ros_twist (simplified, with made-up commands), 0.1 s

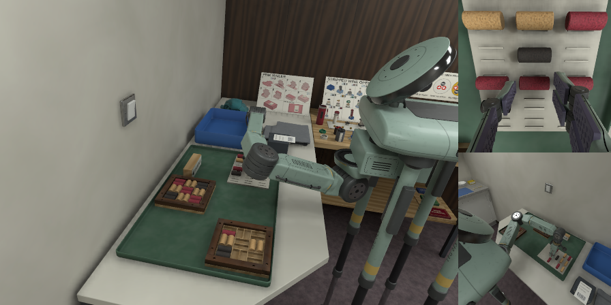R 591 -222 54, 0 0 -100, -100 1 0, 50. Base. Camera 515 989 741, 13 -88 -46, -98 -18 6

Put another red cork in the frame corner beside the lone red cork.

twist: {linear: {x: 0.000, y: -0.001, z: -0.017}, angular: {x: 0.00, y: 0.00, z: 0.00}}
gripper: {position: 0.050}
cmd_vel: {linear: {x: 0.000, y: 0.000}, angular: {z: 0.00}}
